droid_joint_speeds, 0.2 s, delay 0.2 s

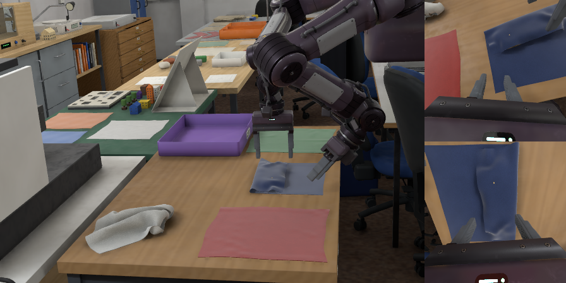R joints 76 16 -106 95 -71 -15 76, 387 -20 65, 0 0 -100, 100 4 0, 80. L joints 67 26 -139 127 -31 -91 142, 266 114 51, 65 0 -76, -29 -93 -24, 36. Torso joints 837. Base. Camera 183 1648 618, 21 -93 -29, -98 -20 -7

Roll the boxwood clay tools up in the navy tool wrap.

[-0.11, -0.09, -0.06, -0.19, 0.11, -0.05, -0.10, 0.27, -0.06, 0.00, -0.01, -0.04, 0.26, 0.08, 0.35, 0.68, 0.000, 0.000, 0.000, 0.00]
